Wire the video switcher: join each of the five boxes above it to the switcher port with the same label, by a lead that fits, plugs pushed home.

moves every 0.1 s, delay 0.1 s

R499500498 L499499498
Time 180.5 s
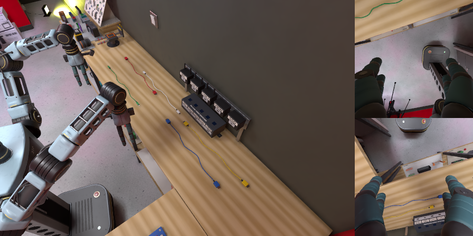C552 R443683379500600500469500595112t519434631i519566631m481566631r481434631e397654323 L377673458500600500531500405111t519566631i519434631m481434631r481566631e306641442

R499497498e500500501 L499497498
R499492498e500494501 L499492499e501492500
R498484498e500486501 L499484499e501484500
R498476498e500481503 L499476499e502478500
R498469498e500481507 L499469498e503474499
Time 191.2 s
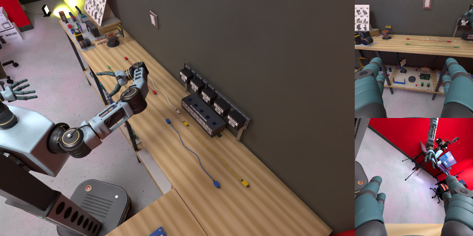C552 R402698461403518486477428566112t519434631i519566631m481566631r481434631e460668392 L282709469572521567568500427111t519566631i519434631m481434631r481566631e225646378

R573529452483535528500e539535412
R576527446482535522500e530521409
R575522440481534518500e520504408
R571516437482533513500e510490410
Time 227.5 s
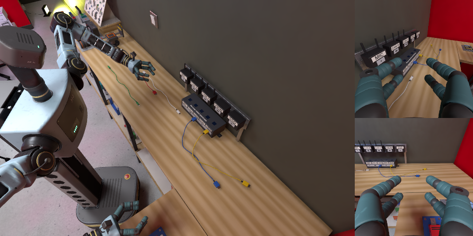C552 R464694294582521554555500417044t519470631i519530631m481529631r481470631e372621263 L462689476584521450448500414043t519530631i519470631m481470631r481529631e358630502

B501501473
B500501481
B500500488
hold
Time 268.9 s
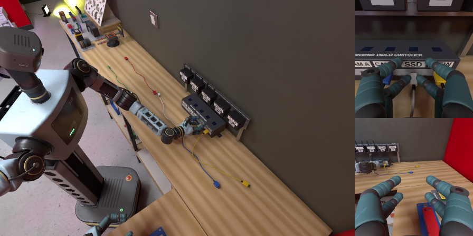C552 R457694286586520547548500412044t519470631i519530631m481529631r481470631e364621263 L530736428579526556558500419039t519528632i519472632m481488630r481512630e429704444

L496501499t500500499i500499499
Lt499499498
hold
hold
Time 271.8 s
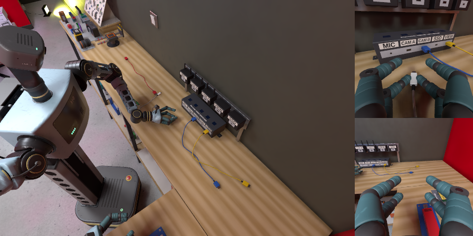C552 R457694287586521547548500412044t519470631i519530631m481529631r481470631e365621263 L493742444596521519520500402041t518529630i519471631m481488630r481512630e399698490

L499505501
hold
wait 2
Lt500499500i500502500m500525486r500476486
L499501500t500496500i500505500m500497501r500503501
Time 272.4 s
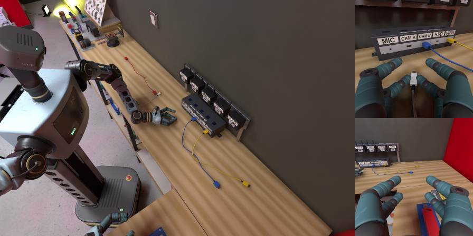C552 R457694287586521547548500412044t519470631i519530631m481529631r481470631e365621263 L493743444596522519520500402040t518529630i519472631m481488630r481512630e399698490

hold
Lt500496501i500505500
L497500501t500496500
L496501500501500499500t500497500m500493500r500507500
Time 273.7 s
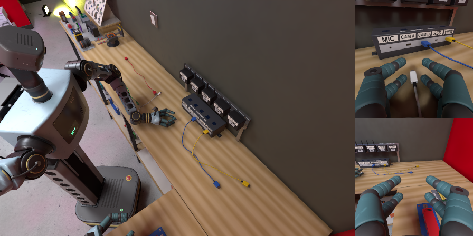C552 R457694286586521547548500412044t519470631i519530631m481529631r481470631e365621263 L491744444596520518519500402027t518522631i519478631m481479631r481521631e399698490

L498500499499487500500t500490497i500516495m500516495r500484495
L498500499500488500500t500476488i500537479m500537479r500463479
L499500499500493500500t500466476i500547457m500548457r500452457
L499500500t500469477i500540459m500548451r500452451
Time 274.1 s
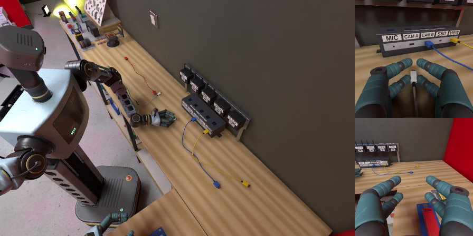C552 R457694286586521547548500412044t519470631i519530631m481529631r481470631e365621263 L491744444593521529530500405000t518508626i519498625m481488629r481512629e399702485

Lt500475483i500533470m500545460r500455460
Lt501480487i500527477m500540468r500460468
Lt501485492i500520485m500535477r500465477
Lt500491495i500513491m500528484r500472484
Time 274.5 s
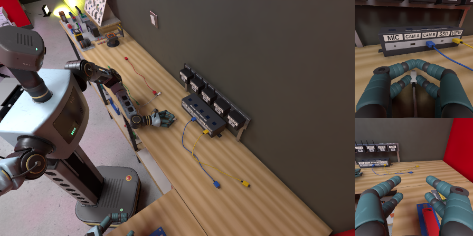C552 R457694286586521547548500412044t519470631i519530631m481529631r481470631e365621263 L491744444593521530531500405000t519508626i519498624m481488629r481512629e399703485

Lt500497498i500505496m500520490r500480490
Lt500503501i500496501m500512495r500489495
Lt500509504i500487505m500502500r500498500
Lt500509504m500502500r500499500
Lt500497499i500504498m500515494r500485494
Lt500477487i500531478m500537475r500463475
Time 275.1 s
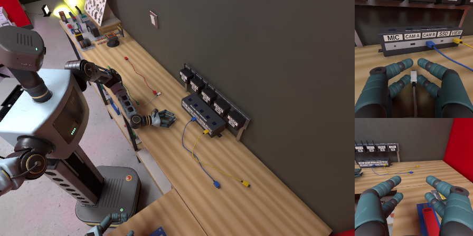C552 R457694286586521547548500412044t519470631i519530631m481529631r481470631e365621263 L491744444593521530531500405010t519516630i519489628m481487630r481513630e399703485

Lt500465473i500544455m500548451r500452451
Lt500472477i500535462m500548449r500452449
Lt500492496i500516491m500547453r500453453
Lt500523506i500479508
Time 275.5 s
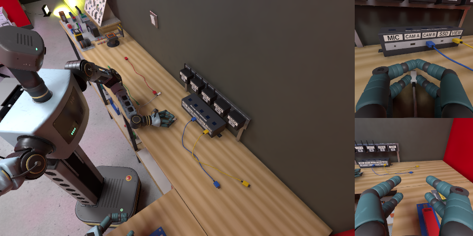C552 R457694286586521547548500412044t519470631i519530631m481529631r481470631e365621263 L491744444593521530531500405000t519508626i519499622m481489630r481511630e399703485

Li500474508
Lt500518504i500475507
Li500483503
hold
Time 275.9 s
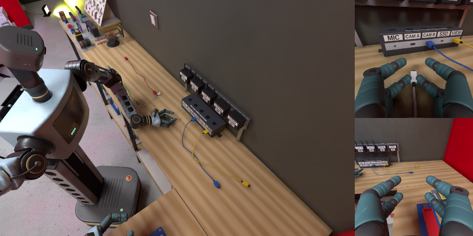C552 R457694286586521547548500412044t519470631i519530631m481529631r481470631e365621263 L491744444593521530531500405037t519529631i519475630m481489630r481511630e399703485

Li500496501
Lt500499500
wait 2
L500492500
L501484499
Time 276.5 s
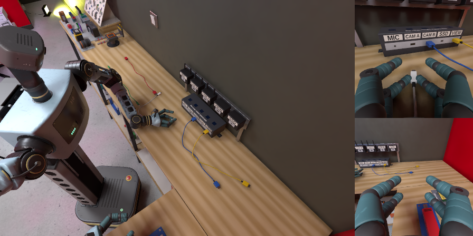C552 R457694286586521547548500412044t519470631i519530631m481529631r481470631e365621263 L491743444593521530531500405041t519528631i519471631m481489630r481511630e399703485

L508476493500497500500
L517473486500493500500
L528474476500490500500e527516467
L537478469500489500500
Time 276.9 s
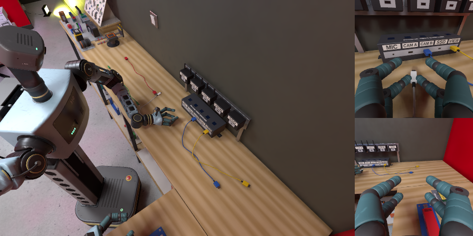C552 R457694287586521547548500412044t519470631i519530631m481529631r481470631e365621263 L496735440591521536537500407041t519528631i519471631m481489630r481511630e403705481

L542486464500488500500
L544494462500488500500
L543502464500488500500
L541507470500489500500
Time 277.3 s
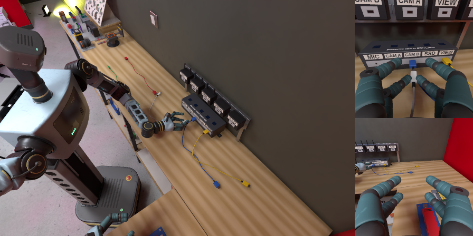C552 R457694286586521547548500412044t519470631i519530631m481529631r481470631e364621263 L511732428584521549551500414041t519528631i519471631m481489630r481511630e417710459

L537509480500491500500e531491447
L533509491500493500500
L526508502
L520506508
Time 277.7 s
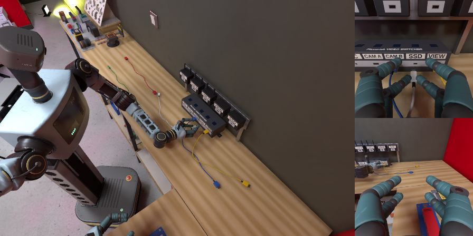C552 R457694286586521547548500412044t519470631i519530631m481529631r481470631e364621263 L523736423579520558559501419041t519528631i519471631m481489630r481511630e426707444

L511504508499500500500
L504502505
hold
hold
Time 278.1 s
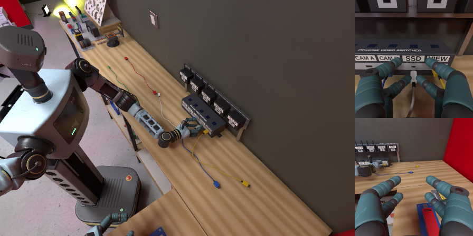C552 R457694286586521547548500412044t519470631i519530631m481529631r481470631e364621263 L526737425579521558559500419041t519528631i519471631m481489630r481511630e428706443

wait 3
L501499502
L502499504500501499500
L503499504
L503499505
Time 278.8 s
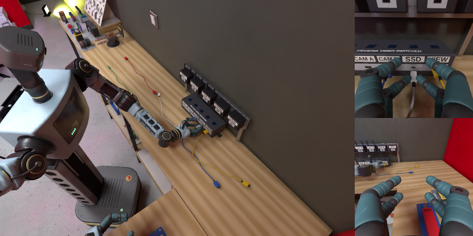C552 R457694286586521547548500412044t519470631i519530631m481529631r481470631e364621263 L527737425579520557558500419041t519528631i519471631m481489630r481511630e428706443

L504499504
L504499505
L504499504
L504499505
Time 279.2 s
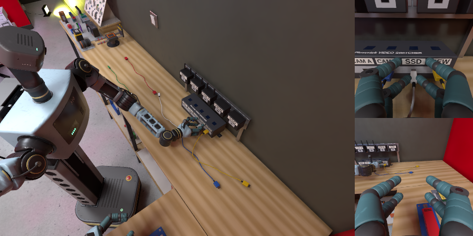C552 R457694286586521547548500412044t519470631i519530631m481529631r481470631e364621263 L528736426580520557558500419041t519528631i519471631m481489630r481511630e428706443

L505500506
L506501506
L507501507
L508501508
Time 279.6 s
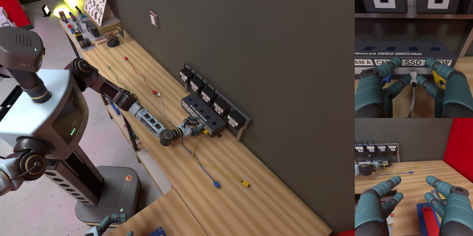C552 R457694286586521547548500412044t519470631i519530631m481529631r481470631e364621263 L529736427580521557558500419041t519528631i519471631m481489629r481511629e429705443

L509501509
L510502510
L511502510
L512502511
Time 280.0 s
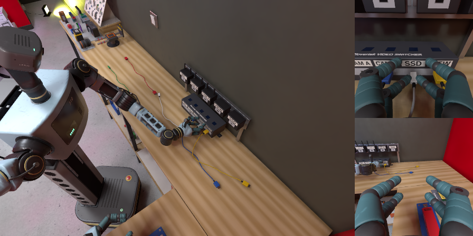C552 R456694286586520547548500412044t519470631i519530631m481529631r481470631e364621263 L530736428580521557558500419041t519528631i519471631m481489629r481511629e429705443

hold
L510501509
hold
hold
L506501507m500540468r500460468
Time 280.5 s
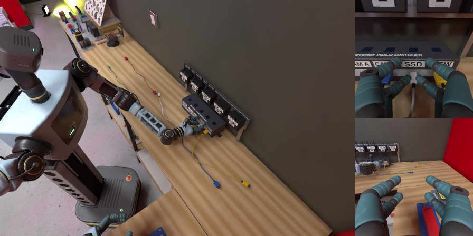C552 R456694286586520547548500412044t519470631i519530631m481529631r481470631e364621263 L530736428580521556558500418041t519528631i519471631m481488629r481511629e429705443

L503500504m500516492r500484492
L500500502t500501500i500499500m500499500r500501500
L496498499t500504500i500496500m500497500r500503500
L488493494t500506500i500494500m500496500r500505500
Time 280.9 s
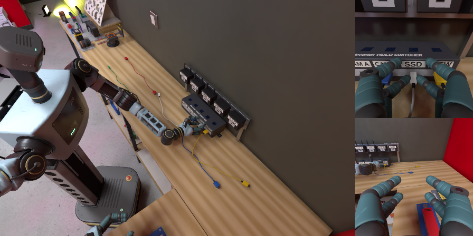C552 R458694287586521547548500412044t519470631i519530631m481529631r481470631e365621263 L530736428580521557558500419043t519529631i519470631m481486630r481513630e429705443

L479485488501501499500t500502500i500496500m500484501r500516501e493505509
L470477486501504499500t500498500i500501500m500484501r500516501e488507521
L466473492500509499500i500503500m500489501r500512501
L463478508500514500500
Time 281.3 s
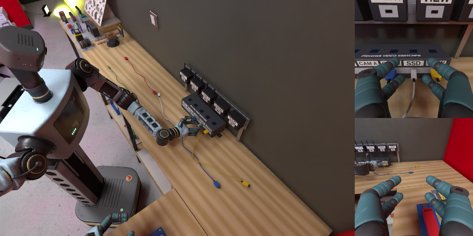C552 R457694286586521547548500412044t519470631i519530631m481529631r481470631e365621263 L522730423582520553554500416046t519530631i519468631m481472631r481528631e425707450

L462485526500519500500
L463492539500521500500m500499500
L464497544500522500500e461475583
L465499546500523499500
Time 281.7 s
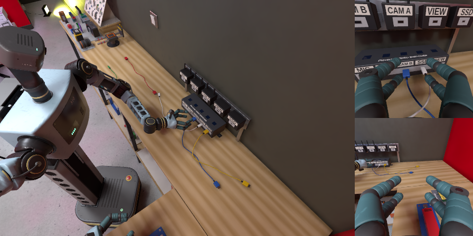C552 R457694287586521547548500413044t519470631i519530631m481529631r481470631e364621263 L510726433592521532533500406044t519530631i519469631m481471631r481530631e412705475

L466500546500523499500
L467500546500523500500
L467500547500523500500
L467500547501523500500
